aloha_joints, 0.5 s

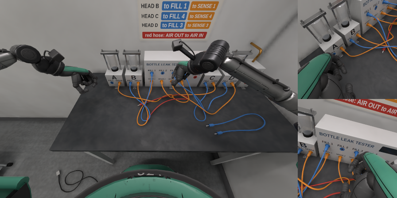R joints 57 53 -52 123 49 -78 79, 483 -110 1025, 0 38 -92, 98 -19 -7, 14, tips 17 27 106, 17 67 108, 6 43 74, -10 40 66, -21 39 60. L joints 99 81 -99 111 101 -56 14, 443 269 1004, -27 -24 -93, -92 34 18, 14, tips 17 -27 106, 17 -67 107, 7 -44 74, -10 -40 66, -21 -39 60. Torso joints 301. Base. Head 0 47. Camera 109 0 1351, 63 0 -78, 0 -100 0
[1.721, 1.412, -1.723, 1.941, 1.762, -0.982, 0.241, 0.14, 0.017, -0.027, 0.106, 0.017, -0.067, 0.107, 0.007, -0.044, 0.074, -0.010, -0.040, 0.066, -0.021, -0.039, 0.060, 0.996, 0.919, -0.913, 2.145, 0.862, -1.364, 1.379, 0.14, 0.017, 0.027, 0.106, 0.017, 0.067, 0.108, 0.006, 0.043, 0.074, -0.010, 0.040, 0.066, -0.021, 0.039, 0.060, 0.301, 0.000, 0.000, 0.000, 0.001, 0.821]

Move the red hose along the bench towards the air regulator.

[1.721, 1.412, -1.723, 1.941, 1.761, -0.983, 0.242, 0.15, 0.017, -0.027, 0.106, 0.017, -0.067, 0.107, 0.007, -0.044, 0.075, -0.010, -0.041, 0.066, -0.022, -0.039, 0.059, 0.802, 1.095, -0.922, 2.093, 1.102, -0.889, 0.778, 0.15, 0.016, 0.027, 0.106, 0.017, 0.067, 0.108, 0.006, 0.044, 0.074, -0.010, 0.040, 0.065, -0.021, 0.039, 0.059, 0.301, 0.000, 0.000, 0.000, 0.001, 0.820]
